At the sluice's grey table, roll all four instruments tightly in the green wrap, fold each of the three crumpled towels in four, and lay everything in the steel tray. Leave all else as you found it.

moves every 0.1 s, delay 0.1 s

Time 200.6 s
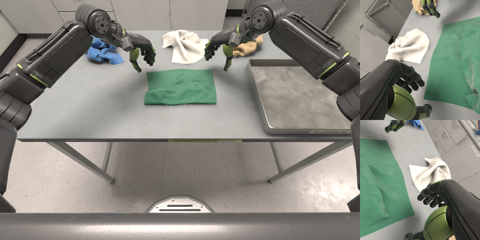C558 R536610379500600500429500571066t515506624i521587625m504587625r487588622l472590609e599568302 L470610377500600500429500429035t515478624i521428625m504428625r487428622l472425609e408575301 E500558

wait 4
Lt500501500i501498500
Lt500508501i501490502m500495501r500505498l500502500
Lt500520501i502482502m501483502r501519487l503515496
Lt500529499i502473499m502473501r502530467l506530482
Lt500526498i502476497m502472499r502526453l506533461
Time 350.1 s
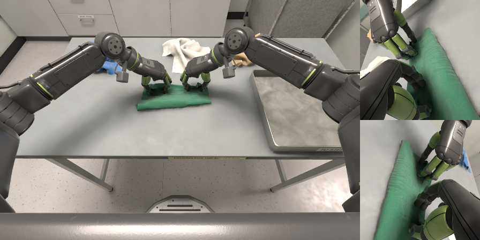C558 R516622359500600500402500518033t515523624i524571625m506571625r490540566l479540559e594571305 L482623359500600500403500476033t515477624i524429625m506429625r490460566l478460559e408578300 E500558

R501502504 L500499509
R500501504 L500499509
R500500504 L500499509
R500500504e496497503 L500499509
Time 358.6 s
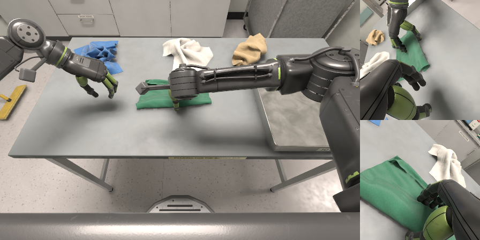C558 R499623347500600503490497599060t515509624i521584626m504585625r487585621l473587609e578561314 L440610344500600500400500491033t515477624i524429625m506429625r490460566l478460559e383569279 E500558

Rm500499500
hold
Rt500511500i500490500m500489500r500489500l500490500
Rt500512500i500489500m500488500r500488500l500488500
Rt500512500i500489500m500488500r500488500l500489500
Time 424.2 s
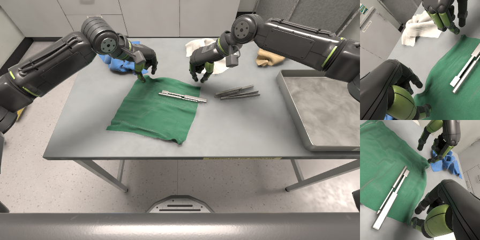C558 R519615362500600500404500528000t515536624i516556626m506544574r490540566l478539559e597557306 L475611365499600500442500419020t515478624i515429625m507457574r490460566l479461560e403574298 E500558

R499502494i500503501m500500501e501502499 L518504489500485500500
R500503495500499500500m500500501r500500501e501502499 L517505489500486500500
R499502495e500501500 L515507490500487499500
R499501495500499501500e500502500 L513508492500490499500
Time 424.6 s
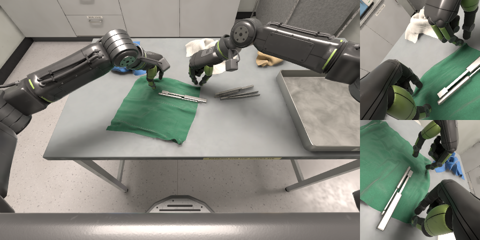C558 R519617360500600500404500527000t515538624i516556626m506544575r490540566l479539559e598557305 L483614360499600500462500408020t515478624i515429625m507457574r490460566l479461560e408577300 E500558

R499501495e500502500 L511508494500492500500
R499501497500499500500 L508506495500494501500
R499500498 L504504496500496501500
R500499498 L501501498
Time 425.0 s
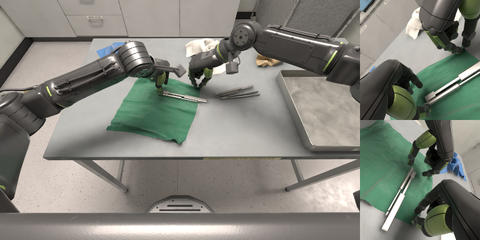C558 R519618359500600500403500526000t515538624i516557626m506544574r490540566l479539559e598557305 L488617358500600500474500403020t515478624i515429625m507457574r490460566l479461560e412580302 E500558

hold
R500499499
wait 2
R499501499 L500500500
R498503499 L500502500
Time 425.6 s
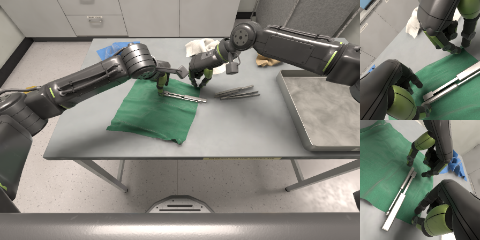C558 R519618359500600500403500526000t515538624i516557626m506544574r490540566l479539559e598557305 L488618357499600500476500403020t515478624i515429625m507457574r490460566l479461560e413581302 E500558

R498506498 L500506499
R497509498 L500508499
R497510498 L500509499
R497509498 L500508499
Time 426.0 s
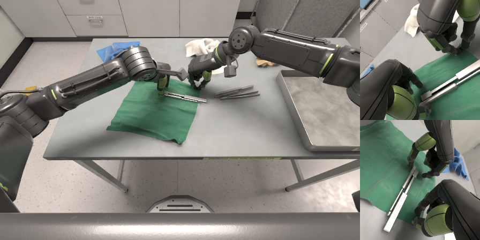C558 R518621359500600500403500526000t515538624i516557626m506544574r490540566l479539559e597559305 L488620358499600500475500403020t515478624i515429625m507457574r490460566l479461560e413582301 E500558

R498507498 L500506499
R499505499 L500504499
hold
hold
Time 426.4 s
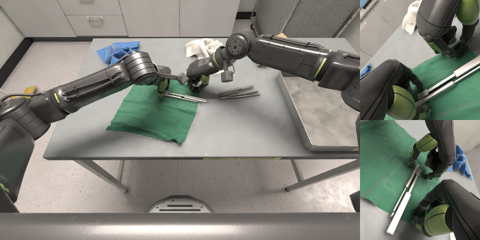C558 R517624358500600500403500525000t515538624i516557626m506544574r490540566l479539559e596561306 L488624358499600500475500403020t515478624i515429625m507457574r490460566l479461560e413583300 E500558

hold
Lt500487500i500512500
hold
Lt500493500i500507500
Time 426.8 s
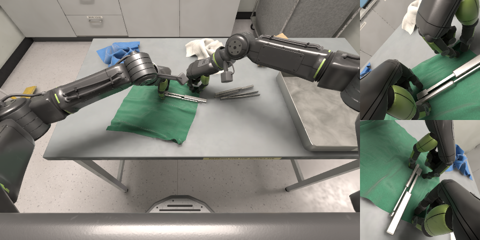C558 R517624358500600500403500525000t515538624i516557626m506544574r490540566l479539559e596561306 L488624358499600500475500403012t515472625i515434626m507457574r490460566l479461560e413584300 E500558

Lt501493498i501507498m500500499r500500499l500500499
Lt501490497i502511497m500500497r500500497l501500497
hold
Lm500500497r500500497
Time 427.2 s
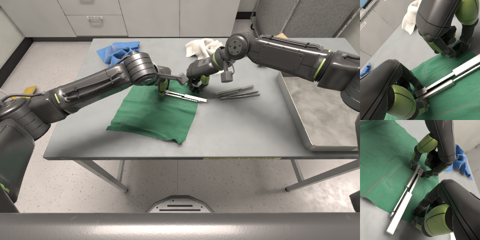C558 R517624358500600500403500525000t515538624i516557626m506544574r490540566l479539559e596561306 L488624358499600500475500403002t515466624i516441625m507456572r490460564l479461558e413584300 E500558

Li500504499m500500497r500500497l501500497
Lm500500497
Lm500500497r500500497
Lm500500497r500499497l500499498
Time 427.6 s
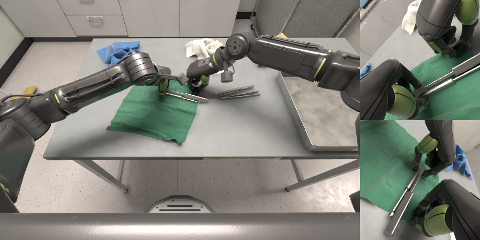C558 R517624358500600500403500525000t515538624i516557626m506544574r490540566l479539559e596561306 L488624358499600500475500403000t515464623i516442625m507456569r490460561l479461555e413584300 E500558

hold
Lm500500497
hold
Lm500499498r499499499l500499499
hold
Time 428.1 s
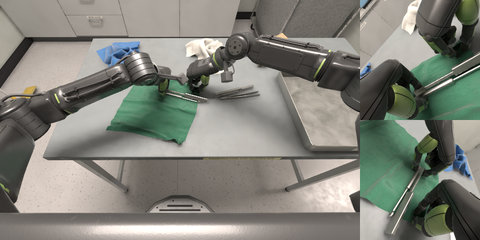C558 R517624358500600500403500525000t515538624i516557626m506544574r490540566l479539559e596561306 L488624358499600500475500403000t515464623i516442625m507456565r490459558l479460553e413584300 E500558

hold
L498499499
L497498499
L495498500
L493498501
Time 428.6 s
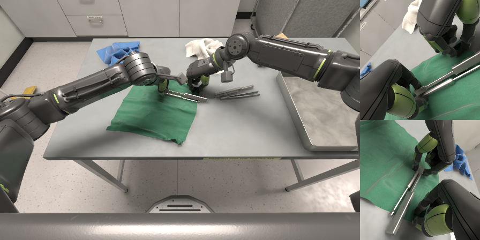C558 R517624358500600500403500525000t515538624i516557626m506544574r490540566l479539559e596561306 L488624358499600500475500403000t515464623i516442625m507455564r490458557l478459552e413583300 E500558

L491498502
L490498502
L489498502
L488498502
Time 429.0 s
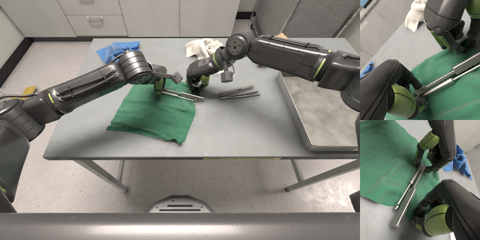C558 R517624358500600500403500525000t515538624i516557626m506544574r490540566l479539559e596561306 L484623359499600500475500403000t515464623i516442625m507455564r490458557l478459552e410583299 E500558

L487499502
L488499502
L488498502
L488498502e492495497
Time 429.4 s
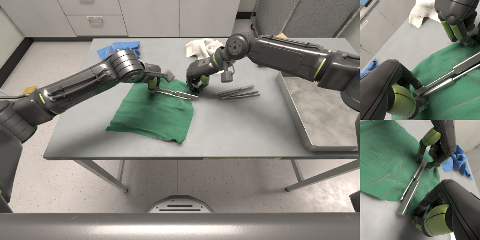C558 R517624358500600500403500525000t515538624i516557626m506544574r490540566l479539559e596561306 L479623360499600500475500403000t515464623i516442625m507455564r490458557l478459552e407582297 E500558

L488499502e492495497
L489499502e493497497
L490499501
L491498502
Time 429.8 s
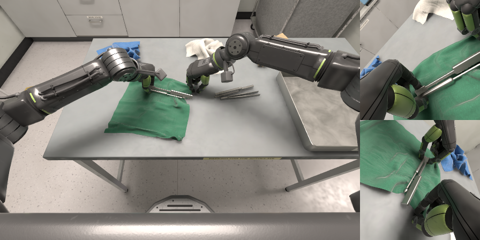C558 R517624358500600500403500525000t515538624i516557626m506544574r490540566l479539559e597561306 L474623361499600500475500403000t515464623i516442625m507455564r490458557l478459552e404580296 E500558

L494498501
L497499500
L498499499
hold
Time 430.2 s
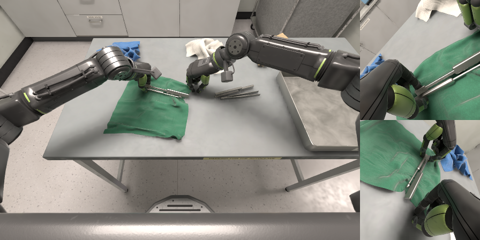C558 R517624358500600500403500525000t515538624i516557626m506544574r490540566l479539559e597561306 L471623362500600500475500403000t515464623i516442625m507455564r490458557l478459552e402580295 E500558

hold
hold
R500497498
R499494497
R499490496
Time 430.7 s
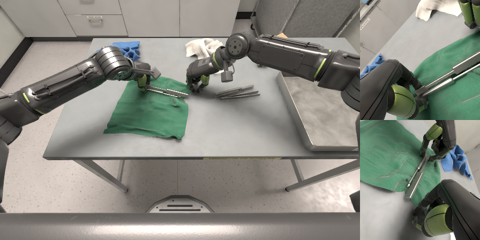C558 R517624358500600500403500525000t515538624i516557626m506544574r490540566l479539559e597561306 L471623362499600500475500403000t515464623i516442625m507455564r490458557l478459552e402580294 E500558

R498488495
R496487492 L501498499
R493488490e499490502
R490492488
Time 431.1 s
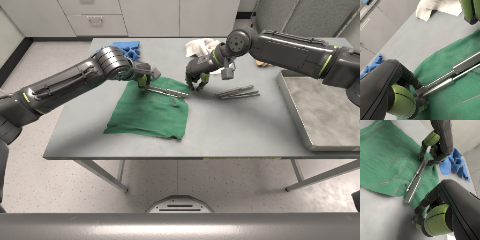C558 R516619356500600500403500526000t515538624i516557626m506544574r490540566l479539559e598559305 L471623362499600500475500403000t515464623i516442625m507455564r490458557l478459552e402580294 E500558

R487495486 L500498499
R486498484
R486499484
R486500485
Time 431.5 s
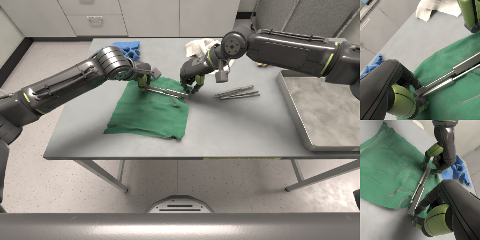C558 R511618351500600500403500526000t515538624i516557626m506544574r490540566l479539559e597556306 L471623362499600500475500403000t515464623i516442625m507455564r490458557l478459552e402580295 E500558

R488501487 L500498499
R490503489
R493506492
R495508495 L500498500
